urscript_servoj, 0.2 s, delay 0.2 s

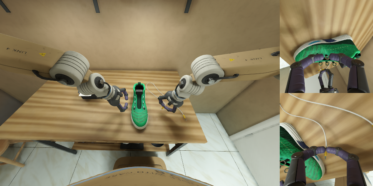R joints 105 27 -112 113 -57 -8 -54, 408 -141 58, 22 20 -95, -63 -72 -30, 0, tips 0 -10 130, 0 7 130. L joints 114 22 -118 119 -41 -13 0, 411 68 105, 33 -39 -86, 94 1 35, 12, tips 0 15 130, 0 -14 130. Torso joints 453. Base. Head 0 48. Camera 105 0 520, 67 0 -75, 0 -100 0
servoj([1.8305, 0.4644, -1.9594, 1.9714, -1.0033, -0.1351, -0.9424]) # right
rq_move(254) # right
set_thumb([0.000, -0.010, 0.130]) # right
set_index([0.000, 0.007, 0.130]) # right
servoj([1.9889, 0.3821, -2.0668, 2.0739, -0.7183, -0.2258, -0.0066]) # left
rq_move(231) # left
set_thumb([0.000, 0.015, 0.130]) # left
set_index([0.000, -0.014, 0.130]) # left
set_torso([0.453])
set_base([0.000, 0.000, 0.0000])
set_head([-0.0015, 0.8370])

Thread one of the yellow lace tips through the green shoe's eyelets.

servoj([1.7276, 0.4394, -1.8804, 2.1016, -0.9606, -0.4316, -0.1951]) # right
set_thumb([0.000, -0.006, 0.128]) # right
set_index([0.000, 0.001, 0.127]) # right
servoj([1.9934, 0.1181, -1.9959, 1.9148, -0.8002, -0.1064, 0.1964]) # left
set_base([0.000, 0.000, -0.0002])
set_head([-0.0021, 0.8348])
